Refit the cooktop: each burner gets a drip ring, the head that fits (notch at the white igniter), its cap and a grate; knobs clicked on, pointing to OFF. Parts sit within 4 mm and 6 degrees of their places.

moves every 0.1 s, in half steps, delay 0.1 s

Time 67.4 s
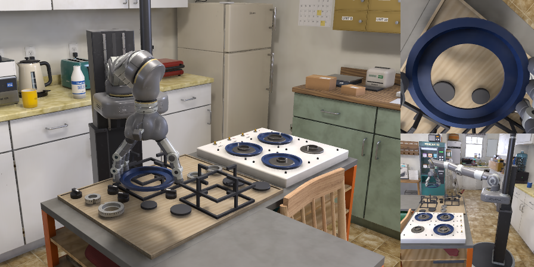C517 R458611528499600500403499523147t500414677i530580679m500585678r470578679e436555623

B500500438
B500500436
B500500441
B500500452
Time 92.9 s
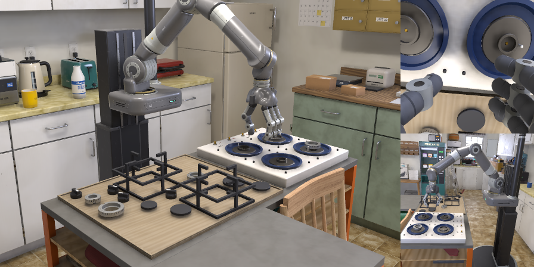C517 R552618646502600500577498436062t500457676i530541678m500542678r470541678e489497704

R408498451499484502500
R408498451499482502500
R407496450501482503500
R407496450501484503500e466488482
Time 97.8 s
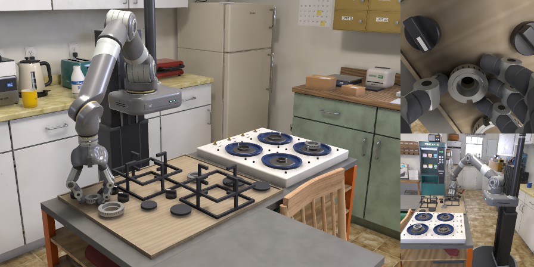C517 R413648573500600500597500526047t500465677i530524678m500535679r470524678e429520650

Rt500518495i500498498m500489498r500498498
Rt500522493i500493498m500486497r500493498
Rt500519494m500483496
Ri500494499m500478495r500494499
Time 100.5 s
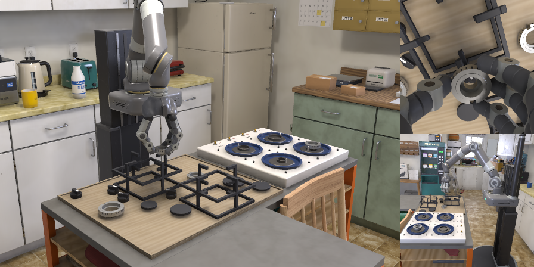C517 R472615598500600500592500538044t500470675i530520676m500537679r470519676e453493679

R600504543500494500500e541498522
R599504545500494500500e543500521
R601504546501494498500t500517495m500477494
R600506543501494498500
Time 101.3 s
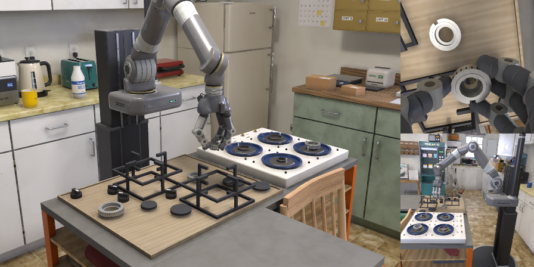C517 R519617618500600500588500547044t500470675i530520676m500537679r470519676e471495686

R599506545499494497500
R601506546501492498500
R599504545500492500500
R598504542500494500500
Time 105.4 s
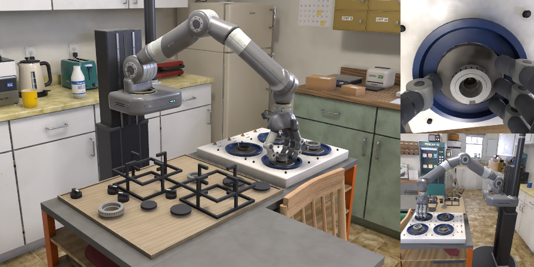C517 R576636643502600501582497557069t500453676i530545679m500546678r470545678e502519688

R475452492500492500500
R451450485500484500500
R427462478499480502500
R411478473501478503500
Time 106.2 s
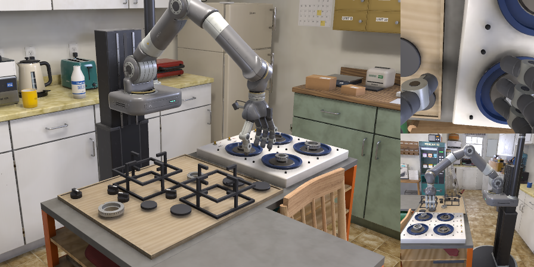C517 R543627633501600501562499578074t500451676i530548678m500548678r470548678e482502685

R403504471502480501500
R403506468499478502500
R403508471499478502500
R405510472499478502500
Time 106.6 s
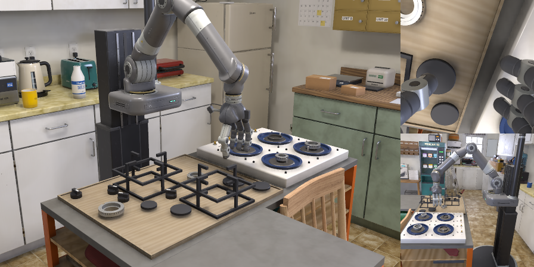C517 R524628627501600501550499587074t500451676i530548678m500548678r470548678e470497682

R405512472499478502500
R406516470499478502500e463492488
R411522473499478502500
R423526478499480502500
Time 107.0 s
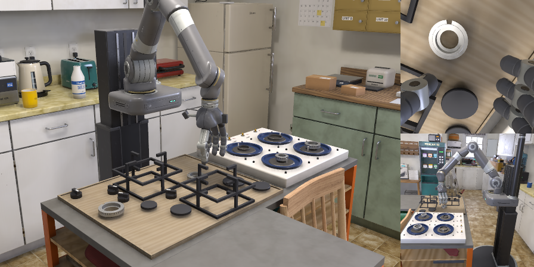C517 R504632621500600500534500594074t500451676i530548678m500548678r470548678e461495679

R447528483500486500500
R473528491500490500500
R489518498
R497504501
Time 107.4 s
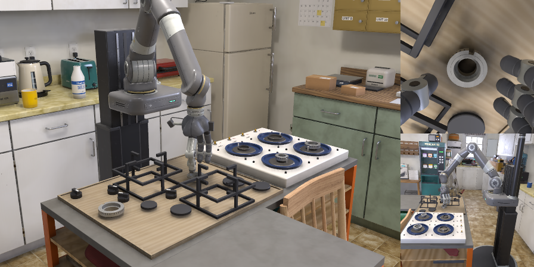C517 R496637619500600500526500597074t500451676i530548678m500548678r470548678e458496676

hold
hold
R501512498
R500526500
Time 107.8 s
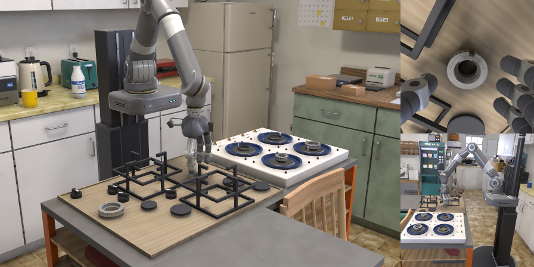C517 R496638618500600500526500597074t500451676i530548678m500548678r470548678e458497675

R500540500
R500546500
R500538500
R500524500500500500500
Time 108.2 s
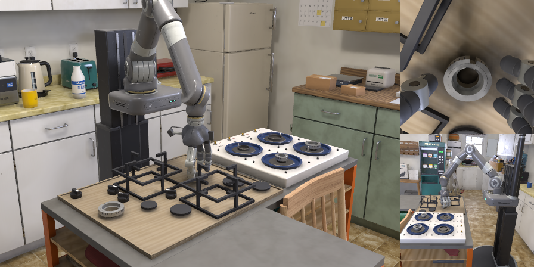C517 R496647618500600500526500597074t500451676i530548678m500548678r470548678e460501671

R499512502
hold
hold
hold
Rt500508500i500492500m500492500r500492500
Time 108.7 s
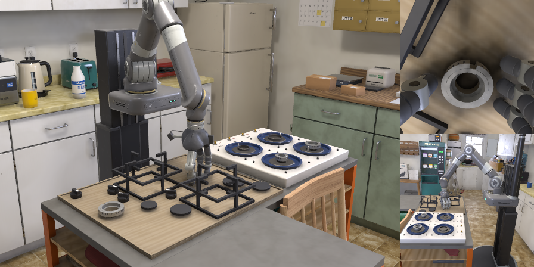C517 R495648619500600500526500596074t500451676i530548678m500548678r470548678e461502670

Rt500512500i500488500m500488500r500488500
Rt500512500i500488500m500488500r500488500
Ri500488500m500498500r500488500
Rt500499499i500488500m500501499r500488500
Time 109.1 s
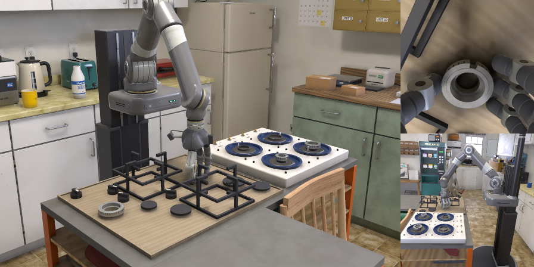C517 R495648619500600500526500596060t500458677i530535678m500542679r470535678e461502670

Rt500504499i500499500m500497499r500499500
Rt500512497i500500499m500491498r500500499
Rt500520495i500497498m500488498r500497498
Rt500521495i500494498m500486498r500493498
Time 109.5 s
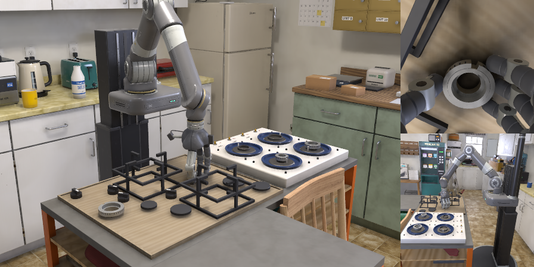C517 R496648619500600500526500596058t500462675i530530677m500543678r470531677e461502670

Ri500493498m500483497r500492498
Rm500482497
Rr500492498
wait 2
R500490500
R500480500
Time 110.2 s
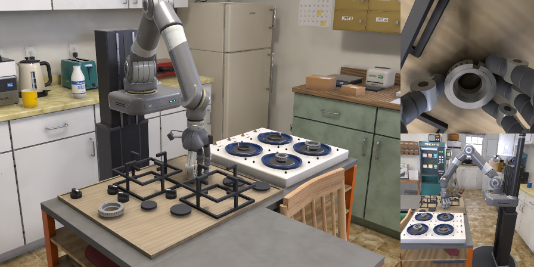C517 R496648619500600500526500596058t500462675i530530677m500543678r470531677e461502670

R502462504500502500500
R506446510500504500500
R521434527500508500500
R539434548502510501500
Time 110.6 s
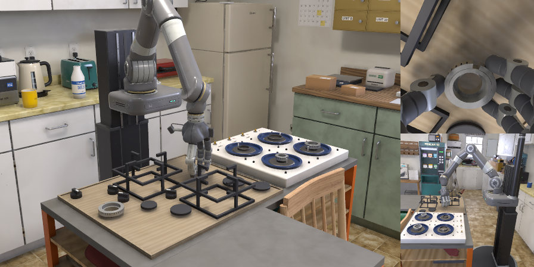C517 R498637621500600500530500596058t500462675i530530677m500543678r470531677e459495677

R552446561502512501500
R559458570502514501500
R560470575500514500500
R561476578500512500500
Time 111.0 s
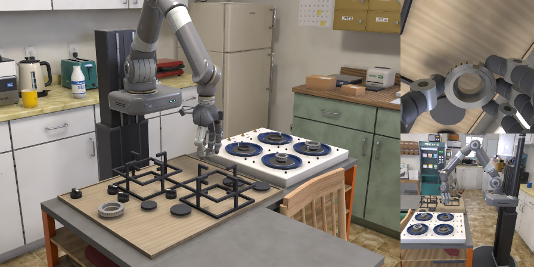C517 R508628634500600500538500593058t500462675i530530677m500543678r470531677e462489689

R563482579502512501500
R564486577502512501500e528492540
R564492577500512500500
R564492580500512500500
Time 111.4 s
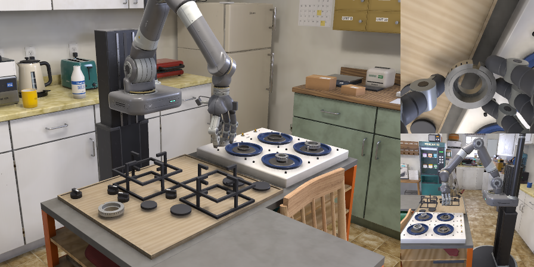C517 R522624651500600500547500589058t500462675i530530677m500543678r470531677e468487698

R564494580501512498500
R564498577501512498500
R559506572502510501500
R554512567502510501500
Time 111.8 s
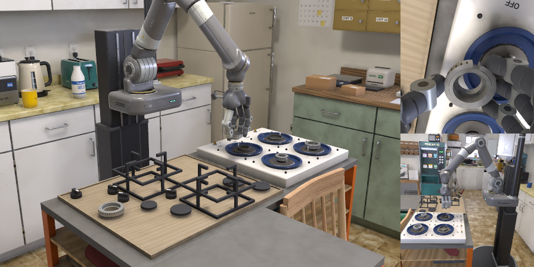C517 R537623668500600500555500584058t500462675i530530677m500543678r470531677e474488703

R537520547501508498500
R520524526501504498500
R507516509501502498500
R502504501
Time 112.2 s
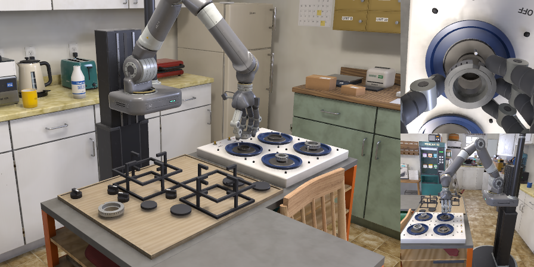C517 R544628677499600500559500581058t500462675i530530677m500543678r470531677e479490704

hold
hold
R500516500501500498500
R500532500
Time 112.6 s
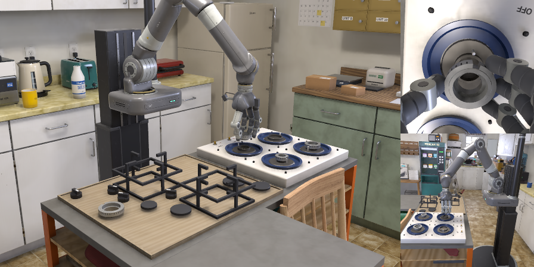C517 R544629677501600501559499581058t500462675i530530677m500543678r470531677e479490704

R499536497501500498500
R499530497
R498520499
R500508500
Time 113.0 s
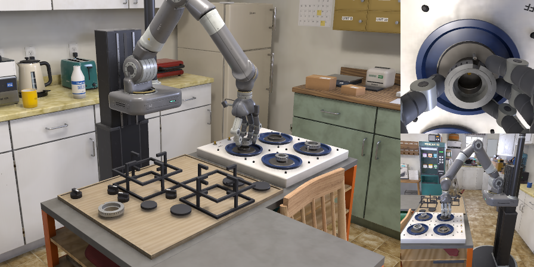C517 R544636677501600501559498581058t500462675i530530677m500543678r470531677e482493701

R499506502
R499506502
R500510500
R500510500
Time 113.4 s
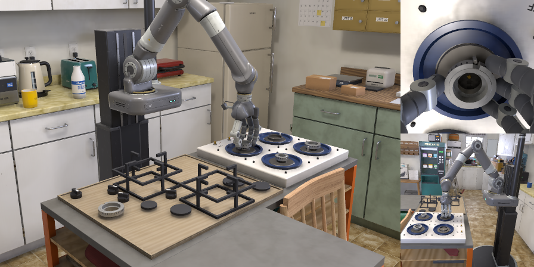C517 R544637677501600501559498581058t500462675i530530677m500543678r470531677e483494701

R500506500
hold
hold
R500502500t500514497i500495499m500486498r500494498
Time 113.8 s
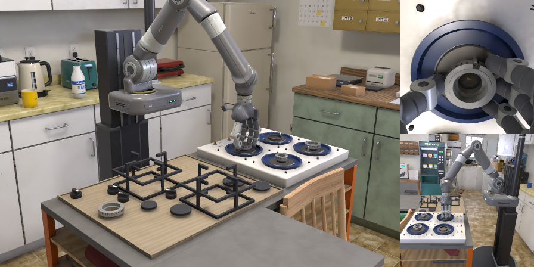C517 R544639677501600501559498581058t500462675i530530677m500543678r470531677e484494701

Rt500505500i500498500m500495500r500498500
Rt500499500i500501500m500501500r500501500
Rt500498500i500502500m500502500r500502500
Rt500497500i500504500m500503500r500504500
Rt500496500i500505500m500504500r500505500
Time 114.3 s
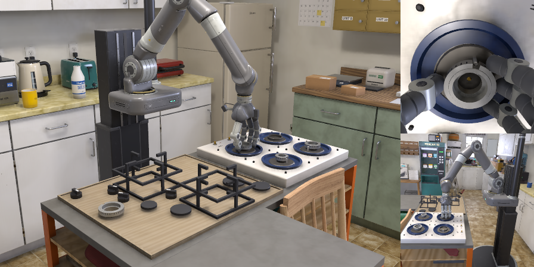C517 R544639677501600501559498581063t500459676i530532677m500546678r470533678e484494701

Rt500490500i500516501m500509500r500515501
Ri500514501m500506500
Rt500494500m500501500r500509500
Rm500496500
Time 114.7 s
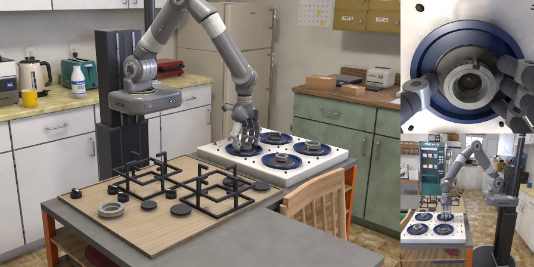C517 R544639677501600501559498581078t500451676i530547678m500552678r470547678e484494701

R500496500t500495500i500505500m500499500r500505500
R500480500t500492500i500508500m500504500r500508500
R498462496500502500500
R483442481500506500500
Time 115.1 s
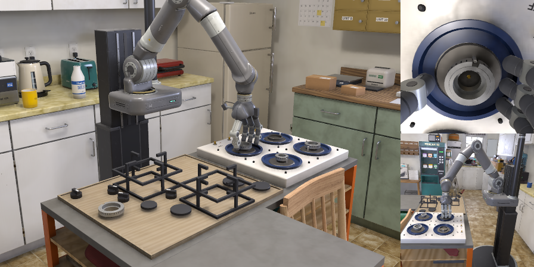C517 R544635677501600501559498580085t500445676i530553678m500553678r470554678e481492702

R468432465500512500500
R449440444502516501500
R437458430502518501500
R432472423499520502500
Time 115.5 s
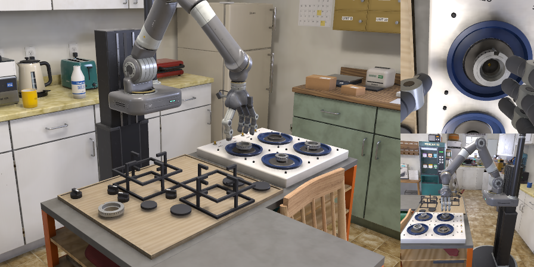C517 R533622666502600501568498573088t500443676i530555678m500554678r470555678e470486703

R428478421499520502500
R428484421502518501500e474494489
R427490420502518501500
R428492418499518502500
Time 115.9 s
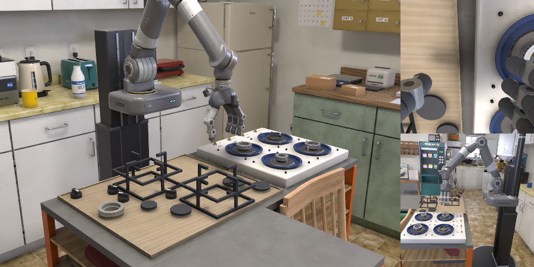C517 R517619648502600501578498563088t500443676i530555678m500554678r470555678e463485700

R427494420499518502500
R427494420499518502500
R428496418499518502500
R427496420499518502500
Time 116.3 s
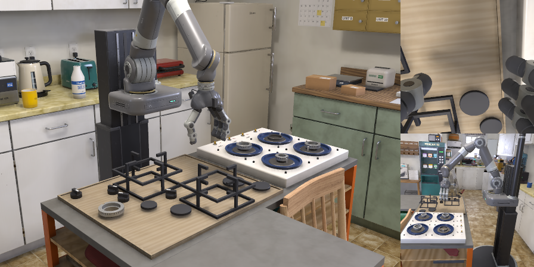C517 R501617630501600501586499551088t500443676i530555678m500554678r470555678e459485694

R427496420499516502500
R428496418500516500500
R427498420500518500500
R427496420497518501500
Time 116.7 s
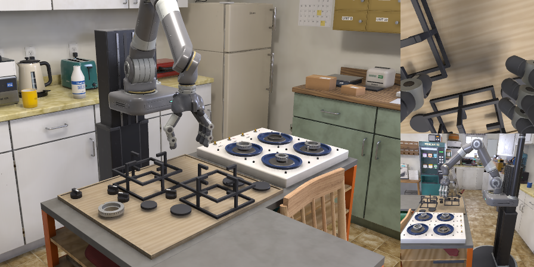C517 R485616613501600501592499540088t500443676i530555678m500554678r470555678e455489686

R427496420497518501500
R428496421499518502500
R428496418499518502500
R427496420500518500500
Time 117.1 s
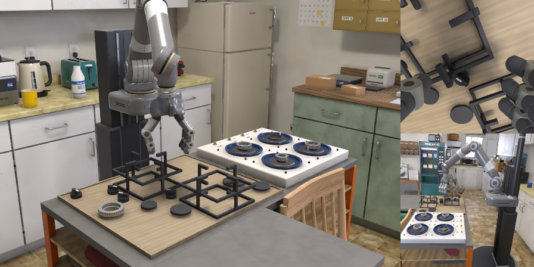C517 R467615593500600501597499525088t500443676i530555678m500554678r470555678e452494677

R427498420500516500500
R427502420497516501500
R428506421497518501500
R428512421500518500500e486552445
